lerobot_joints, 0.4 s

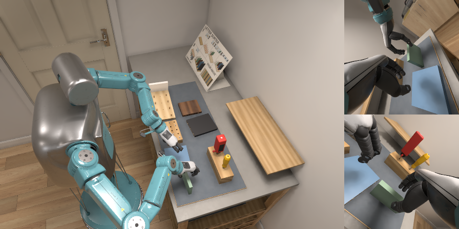R joints 69 64 -77 123 41 -67 64, 477 -262 113, 0 0 -100, 100 3 0, 44, tips 15 17 125, 21 76 125, 4 77 125. L joints 75 10 -86 103 31 -64 34, 460 -110 129, 31 1 -95, -48 86 -15, 30, tips 15 -24 124, 21 -69 125, 4 -69 126. Torso joints 324. Base. Camera 267 -743 1219, 17 61 -78, 96 -27 0
{"right_j1.pos": 68.5, "right_j2.pos": 64.2, "right_j3.pos": -77.0, "right_j4.pos": 122.6, "right_j5.pos": 40.7, "right_j6.pos": -66.9, "right_j7.pos": 63.8, "right_grip.pos": 46, "right_thumb_x.pos": 15.1, "right_thumb_y.pos": 17.3, "right_thumb_z.pos": 124.5, "right_index_x.pos": 20.9, "right_index_y.pos": 76.3, "right_index_z.pos": 125.2, "right_middle_x.pos": 4.1, "right_middle_y.pos": 76.5, "right_middle_z.pos": 125.5, "left_j1.pos": 74.6, "left_j2.pos": 9.9, "left_j3.pos": -86.4, "left_j4.pos": 102.8, "left_j5.pos": 30.8, "left_j6.pos": -63.6, "left_j7.pos": 34.0, "left_grip.pos": 31, "left_thumb_x.pos": 15.1, "left_thumb_y.pos": -24.2, "left_thumb_z.pos": 123.9, "left_index_x.pos": 20.9, "left_index_y.pos": -69.4, "left_index_z.pos": 125.1, "left_middle_x.pos": 4.2, "left_middle_y.pos": -69.4, "left_middle_z.pos": 125.5, "t1.pos": 324.1, "forward.pos": 0.0, "left.pos": 0.0, "turn_left.pos": 0.0}

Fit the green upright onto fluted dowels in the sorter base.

{"right_j1.pos": 65.9, "right_j2.pos": 63.6, "right_j3.pos": -77.9, "right_j4.pos": 121.3, "right_j5.pos": 37.5, "right_j6.pos": -64.8, "right_j7.pos": 64.9, "right_grip.pos": 46, "right_thumb_x.pos": 15.3, "right_thumb_y.pos": 17.1, "right_thumb_z.pos": 124.5, "right_index_x.pos": 21.2, "right_index_y.pos": 76.9, "right_index_z.pos": 125.4, "right_middle_x.pos": 4.1, "right_middle_y.pos": 75.9, "right_middle_z.pos": 125.3, "left_j1.pos": 74.6, "left_j2.pos": 9.9, "left_j3.pos": -86.4, "left_j4.pos": 102.8, "left_j5.pos": 30.8, "left_j6.pos": -63.6, "left_j7.pos": 34.0, "left_grip.pos": 31, "left_thumb_x.pos": 15.3, "left_thumb_y.pos": -23.9, "left_thumb_z.pos": 123.9, "left_index_x.pos": 20.9, "left_index_y.pos": -69.7, "left_index_z.pos": 125.1, "left_middle_x.pos": 4.2, "left_middle_y.pos": -69.3, "left_middle_z.pos": 126.0, "t1.pos": 324.1, "forward.pos": 0.1, "left.pos": 0.2, "turn_left.pos": 0.0}
